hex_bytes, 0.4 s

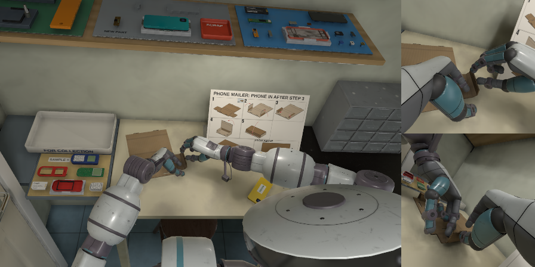R 62 1068 807, -52 81 28, -71 -59 38, 4, tips 28 42 152, 23 78 155, 9 54 93. L 34 1095 752, 71 70 5, 25 -18 -95, 20, tips 21 -30 153, 22 -87 155, 9 -54 93. Base. Camera 1122, 8 75 65, 99 -11 0

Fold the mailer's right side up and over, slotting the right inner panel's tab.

6F77317B9A7A80B806EF27C17CF80C8008008008008008007A27576718C481B845D0A8008008008248397F8800800800800800800
